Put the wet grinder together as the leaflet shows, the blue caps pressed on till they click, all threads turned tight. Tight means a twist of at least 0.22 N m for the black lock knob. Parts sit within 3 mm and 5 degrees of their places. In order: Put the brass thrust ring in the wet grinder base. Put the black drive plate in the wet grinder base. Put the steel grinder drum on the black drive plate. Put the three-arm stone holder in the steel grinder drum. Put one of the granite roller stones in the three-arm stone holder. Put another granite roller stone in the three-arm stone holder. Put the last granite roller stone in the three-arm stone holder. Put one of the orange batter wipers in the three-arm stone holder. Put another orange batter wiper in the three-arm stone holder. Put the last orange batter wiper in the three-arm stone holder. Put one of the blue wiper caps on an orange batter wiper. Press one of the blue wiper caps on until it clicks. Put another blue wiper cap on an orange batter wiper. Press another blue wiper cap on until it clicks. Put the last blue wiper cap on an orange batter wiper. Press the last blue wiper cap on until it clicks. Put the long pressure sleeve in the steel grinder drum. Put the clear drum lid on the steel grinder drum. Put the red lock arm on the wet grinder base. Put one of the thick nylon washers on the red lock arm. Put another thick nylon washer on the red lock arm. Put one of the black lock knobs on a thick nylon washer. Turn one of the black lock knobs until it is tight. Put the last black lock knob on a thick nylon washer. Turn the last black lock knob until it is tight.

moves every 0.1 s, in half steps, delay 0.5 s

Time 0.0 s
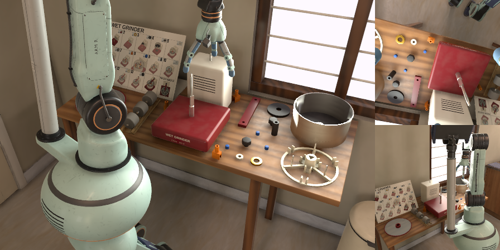C538 R516644515501600500425500567142t500418647i571541647m429541647e441557476

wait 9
R503504499t500501500i499500500m501500500
R520526498t500512500i490494500m510494500
R538552496
R552570495t500510499i491495499m509495499
R559576494t500507499i491495499m509495499
R559578494t500506500i490495500m510495500
R559580494t500505500i490494500m510494500
R559580494t500506500i489494500m511494500
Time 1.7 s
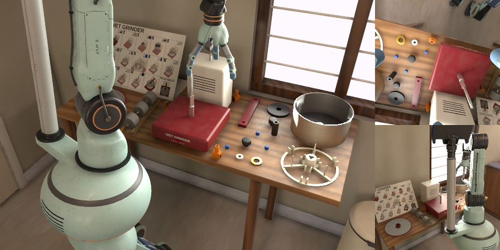C538 R518648515500600500425500567133t500425647i565537647m435537647e443558477

R561582494t500507500i490494500m510494500
R561582494t500508500i490494500m510494500
R559580494t500509500i490494495m510494495
R559580494t500509500i490494492m510494492
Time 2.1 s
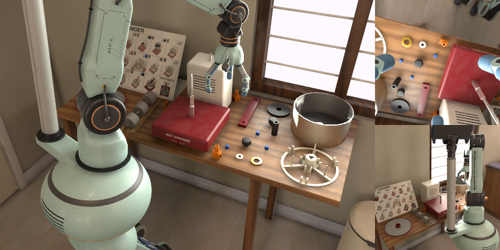C538 R531665514500600500425500567109t500435647i553531647m447531647e457561484

R556582495t500509500i494496494m506496494
R550588494t500511496i495497494m505497494
R543590496t500512492i496498494m504498494
R536594495t500510491
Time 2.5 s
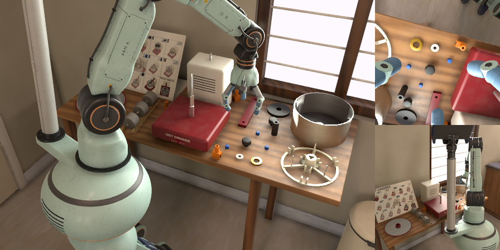C538 R544683512500600500425500567084t500444647i541524646m459524646e475568489

R528594496
R518594499t500503496
R511586500t500502497
R506570500t500502501i496498499m504498499
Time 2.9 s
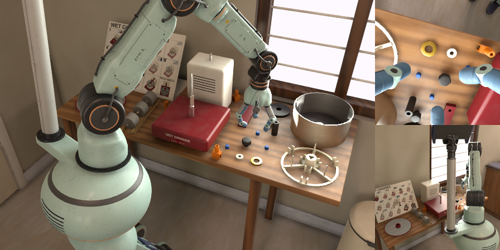C538 R556702511500600500425500567060t500457644i531518638m469518638e491579493

R503548499t500499502i500500501m500500501
R500524500t500500499i500499500m500499500
Ri502501501m498501501
Rt500501498
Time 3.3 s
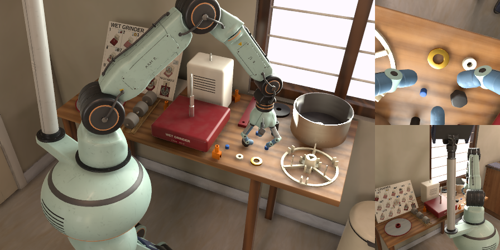C538 R561723510500600500425500567052t500465636i529517634m471517634e504593496

hold
hold
hold
hold
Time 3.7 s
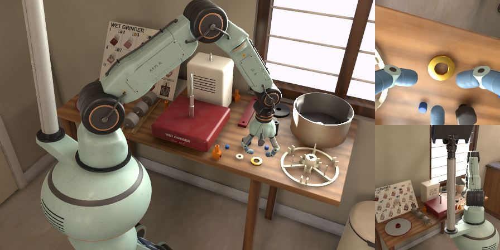C538 R561732510500600500425500567050t500466636i528516634m472516634e509600497

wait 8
R493522497499500502500
R487540495
R493542497
R498534499
R500528500
R500526500
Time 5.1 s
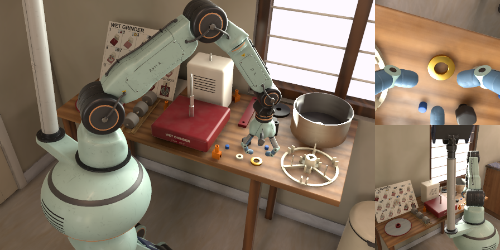C538 R561732510500600500425500567051t500467635i529517635m471517635e509600497

R500526500
R500524500
R500514500
Rt500511499i490494499m510494499
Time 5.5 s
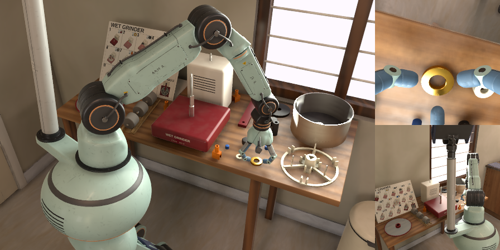C538 R560741509500600500425500567051t500467635i529517635m471517635e512606498

R498512499t500502500i496498499m504498499
Rt500503498i493496497m506496497
Rt500504497i492495495m507496495
hold
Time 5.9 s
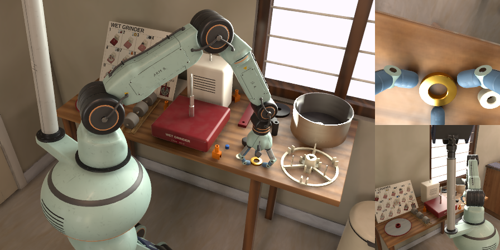C538 R560745509500600500425500567051t500467634i529517634m471517634e514609499

Rt500508498i491495497m509495497
hold
Rt500507499
hold
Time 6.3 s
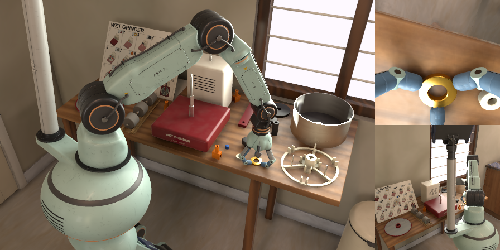C538 R560745509500600500425500566039t500472632i524514632m476513632e514609499

R497496501
R497478501
R499448502
R500418500t500507496i491494495
R490404509
R474402522
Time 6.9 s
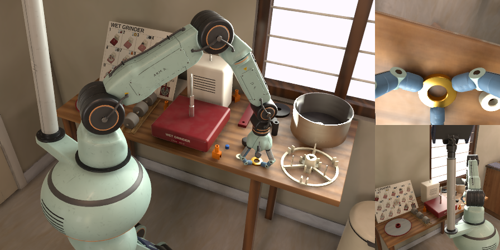C538 R560745509500600500425500567037t500473632i523513632m477513632e514609499

R460412535
R450420544
R440426551499498502500
R437434554
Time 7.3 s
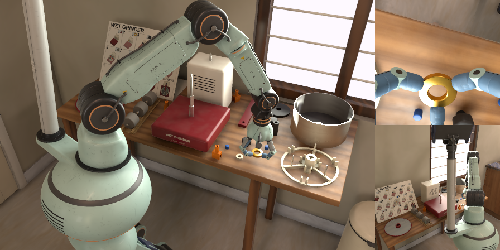C538 R559732510500600500425500567037t500474632i523514632m478513632e510601498

R436436556
R434436555500498500500
R434438555
R434438555501498503500t500506497i492493496
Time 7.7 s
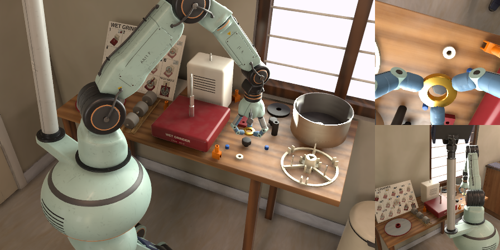C538 R550713518500600500425501566037t500474632i523514632m478513632e497586498

R434436557501498503500
R436436556
R434436555500498500500
R434438555
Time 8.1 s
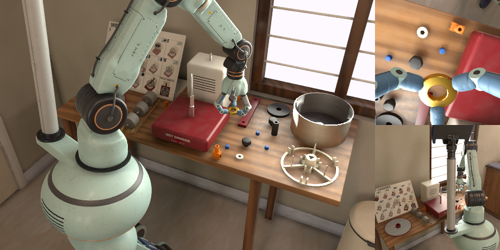C538 R536699530501600499424501565037t500474632i523514632m478513632e482576500

R435438558499498502500
R435438558
R440464551
R450506542502498501500
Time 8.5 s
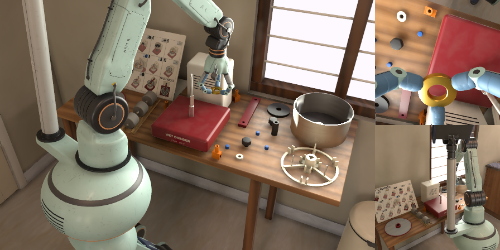C538 R521684543501600500424501565037t500473632i524513632m478513632e469569499

R466538530
R486554514
R498556504
R501550498
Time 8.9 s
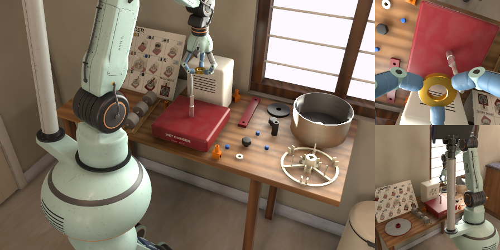C538 R506671556501600499423501564037t500473632i524513632m478513632e460565497

R501534498
hold
Ri491494495m507494496
R500500500
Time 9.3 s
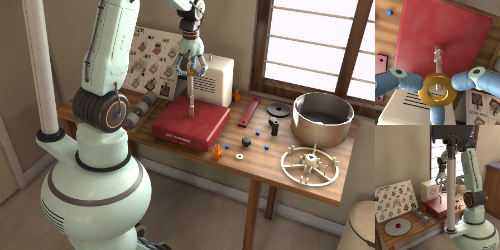C538 R500680561500600499422501563037t500473632i524513632m478513632e460566501

hold
R499514502
R497538503
R497554503502500501500
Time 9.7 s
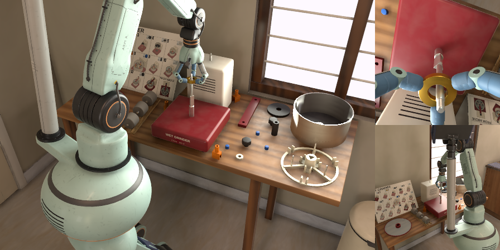C538 R501686561500600500422500563037t500473632i524513632m478513632e462568504

R498550504
R499538502502498501500
R498528499
R500516500
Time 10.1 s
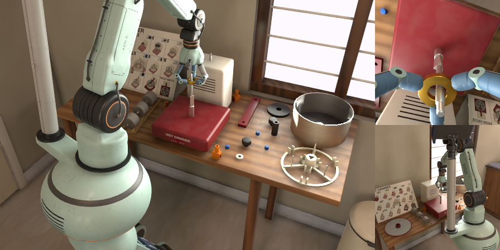C538 R500688561500600500422500563037t500473632i524513632m478512632e462569505

R500506500
hold
hold
Rt500505497i494495497m505496497
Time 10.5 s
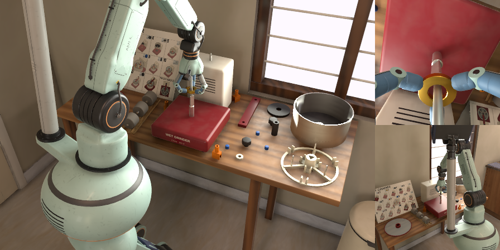C538 R500699561499600501422499562037t500473632i524513632m478512632e466572510

R500500500t500502499i498498499m502499499
Rt500499500i501501500m499501500
Rt500497500i503502500m497502500
Rt500495501i504502501m496502500
hold
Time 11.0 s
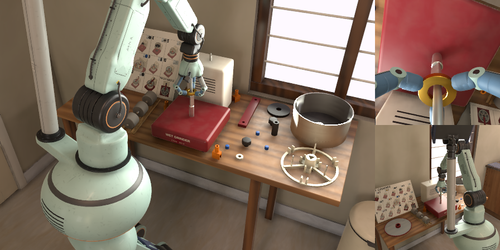C538 R500700561500600501422499562037t500473632i524513632m478512632e467573511

Rm497502501
Ri501501500
Ri500501500
hold
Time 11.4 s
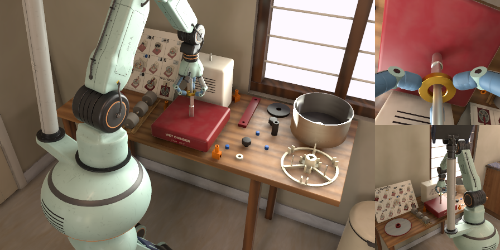C538 R500700561500600501422499562043t500470633i526514633m475514632e467573511

hold
Rt500498502i502502502m498501502
Rt500488509i511507509m489507509
Rt500470514i526515514m474516514
Rt500461511i534520511m465520511
Rt500464503i530518504m469518504
Ri519511499m481511499
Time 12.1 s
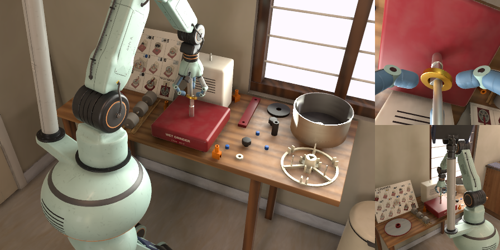C538 R500700561500600501422499562049t500467634i528516633m472516633e467573511

hold
hold
hold
hold
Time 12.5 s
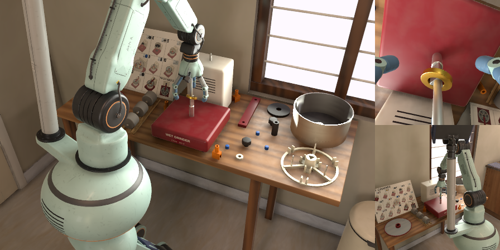C538 R500700561500600501422499562118t500433648i558533648m442533648e467573511

R500492500500474500500t500503500i497498500m503498500
R500484500499446497500t500513500i490494500m511494500
R498482499499436497500t500513500i490494500m511494500
R498484499498442499500t500511500i491494500m510494500
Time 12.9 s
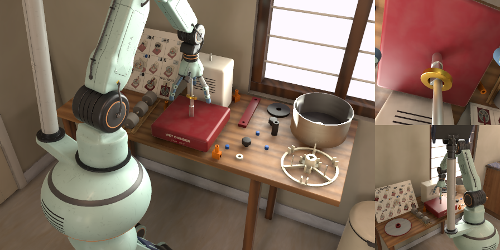C538 R500700561500600501422499562142t500418646i571541647m429541646e467573511

R500488500500464500500t500506500i491495500m510494500
Rt500505500i490494500m510494500
R501500498t500504500i490495500m510494500
Rt500506500i490495500m510494500
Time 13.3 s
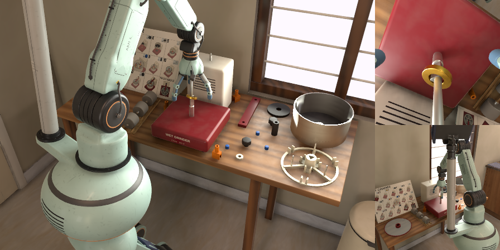C538 R500698561501600501408500540131t500426647i564537647m437537647e466573510

Rt500507500i490494500m510494500
Rt500509500i490494500m510494500
Rt500509500i490494500m510494500
Rt500509500i490494500m510494500
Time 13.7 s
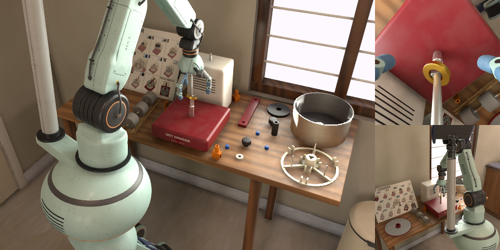C538 R500696561501600501402500518106t500436647i552530647m449530647e465571509

Rt500508500i489494500m511494500
Rt500511500i489494500m511494500
Rt500512500i489494500m511494500
Rt500512500i489493500m511494500
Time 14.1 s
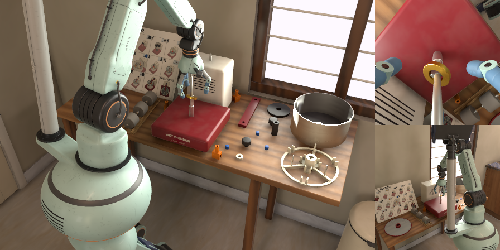C538 R500696561501600501402500519083t500445647i541523647m460523647e465571509

Rt500512500i489493500m511494500
Rt500512500i495497500m505497500
Rt500512500i494497500m504497500
Rt500512500
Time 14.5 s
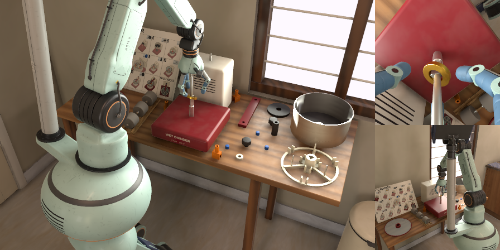C538 R500696561501600501402500519052t500459647i527516647m474515647e465571509

Rt500507497i488493495m511493495
Rt500503499i499499499m501499499
Rt500506498i493496496m507496496
Rt500513495i486492491m514492491
